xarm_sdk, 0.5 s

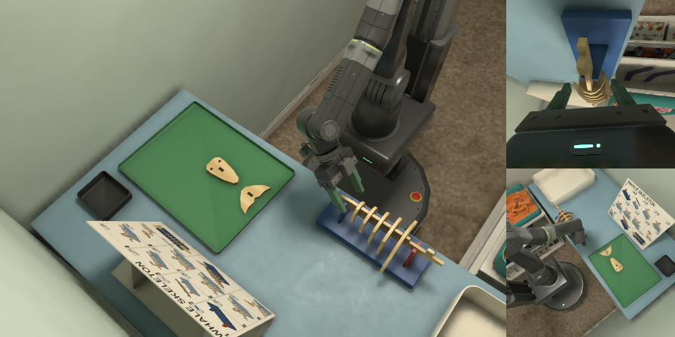R 418 136 129, 14 65 -75, -98 -2 -19, 76. Base. Camera 951 363 1185, -36 -39 -85, -65 75 -7
arm.set_servo_cartesian([418.5, 136.1, 129.0, -165.5, 39.4, -79.6])
arm.set_gripper_position(585)
base.move(0.0, 0.0, 0.0)

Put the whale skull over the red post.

arm.set_servo_cartesian([429.4, 33.4, 147.3, -171.1, 24.4, -84.5])
base.move(-0.1, 0.0, 0.0)
